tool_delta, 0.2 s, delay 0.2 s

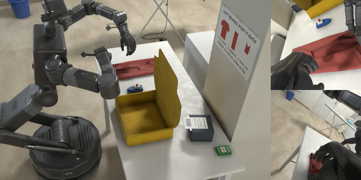R -198 1100 1482, 0 99 14, 0 -14 99, 38, tips 15 20 124, 21 73 126, 4 73 125, -13 74 122, -28 76 109. L -63 1100 1636, -11 98 13, -63 -17 76, 37, tips 15 -20 124, 21 -73 125, 4 -73 125, -13 -74 121, -28 -76 109. Base. Camera 1187, 0 66 75, 100 0 0

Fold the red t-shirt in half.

R489488499503498516504t500498500i500502500m500502500r500502500l500502500 L523509502504501488504t500502500i500498500m500497500r500498500l500498500
